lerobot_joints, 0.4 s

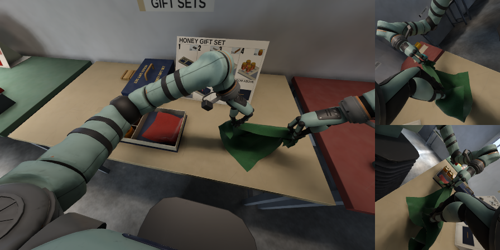R joints 39 63 -7 113 138 -111 -4, 427 -252 162, 0 0 -100, 7 100 0, 0, tips 13 36 106, 19 41 105, 2 40 106. L joints 76 26 -45 98 110 -94 12, 439 -74 163, 0 -1 -100, 7 100 -1, 0, tips 13 -33 106, 18 -42 105, 3 -41 107. Torso joints 201. Base. Camera 163 17 511, 56 16 -82, 22 -97 -4
{"right_j1.pos": 38.9, "right_j2.pos": 63.3, "right_j3.pos": -6.7, "right_j4.pos": 113.2, "right_j5.pos": 138.5, "right_j6.pos": -110.8, "right_j7.pos": -4.2, "right_grip.pos": 0, "right_thumb_x.pos": 13.2, "right_thumb_y.pos": 35.7, "right_thumb_z.pos": 105.6, "right_index_x.pos": 18.8, "right_index_y.pos": 41.2, "right_index_z.pos": 105.3, "right_middle_x.pos": 1.7, "right_middle_y.pos": 40.1, "right_middle_z.pos": 105.6, "left_j1.pos": 76.3, "left_j2.pos": 25.9, "left_j3.pos": -45.1, "left_j4.pos": 98.3, "left_j5.pos": 110.3, "left_j6.pos": -93.9, "left_j7.pos": 12.3, "left_grip.pos": 0, "left_thumb_x.pos": 13.0, "left_thumb_y.pos": -33.1, "left_thumb_z.pos": 105.6, "left_index_x.pos": 18.3, "left_index_y.pos": -41.7, "left_index_z.pos": 105.4, "left_middle_x.pos": 2.9, "left_middle_y.pos": -41.4, "left_middle_z.pos": 107.3, "t1.pos": 201.3, "forward.pos": 0.0, "left.pos": 0.0, "turn_left.pos": 0.0}

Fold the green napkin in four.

{"right_j1.pos": 39.7, "right_j2.pos": 63.0, "right_j3.pos": -7.5, "right_j4.pos": 113.5, "right_j5.pos": 138.0, "right_j6.pos": -110.4, "right_j7.pos": -3.5, "right_grip.pos": 0, "right_thumb_x.pos": 15.5, "right_thumb_y.pos": 63.0, "right_thumb_z.pos": 94.1, "right_index_x.pos": 14.9, "right_index_y.pos": 23.6, "right_index_z.pos": 96.7, "right_middle_x.pos": 4.0, "right_middle_y.pos": 32.4, "right_middle_z.pos": 101.1, "left_j1.pos": 78.5, "left_j2.pos": 26.6, "left_j3.pos": -45.2, "left_j4.pos": 99.0, "left_j5.pos": 109.6, "left_j6.pos": -93.5, "left_j7.pos": 17.3, "left_grip.pos": 0, "left_thumb_x.pos": 15.9, "left_thumb_y.pos": -59.7, "left_thumb_z.pos": 93.8, "left_index_x.pos": 16.4, "left_index_y.pos": -27.1, "left_index_z.pos": 98.5, "left_middle_x.pos": 4.4, "left_middle_y.pos": -30.1, "left_middle_z.pos": 101.0, "t1.pos": 201.4, "forward.pos": 0.0, "left.pos": 0.0, "turn_left.pos": 0.0}
